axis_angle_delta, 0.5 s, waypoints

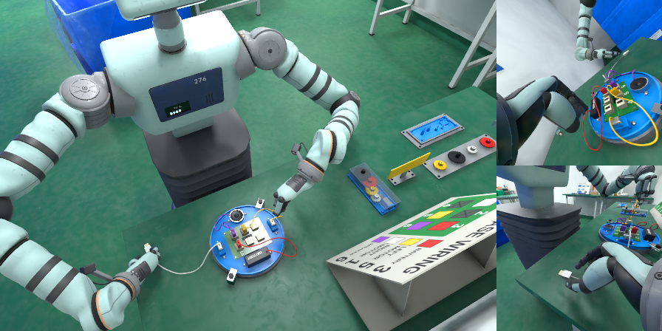R 364 -254 33, -69 -10 -72, -14 99 0, 14, tips 12 21 104, 13 58 105, 5 37 62. L 450 86 112, 14 -38 -92, -31 86 -40, 0, tips 18 -37 67, 15 -38 104, 5 -37 63. Base. Camera 774 -98 771, -59 22 -78, 42 91 -6

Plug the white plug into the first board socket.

right position: -2.2 0.5 -2.3; rotation: -0.04 0.13 0.99 0.5; gripper: 1.7; thumb: 0.0 -0.2 0.0; index: 0.0 0.2 0.0; middle: 0.0 0.0 -0.1
left position: 0.0 0.0 0.0; thumb: 0.0 0.0 0.0; index: 0.0 -0.2 0.0; middle: 0.0 0.0 0.0
base: 0.0 0.0 0.0
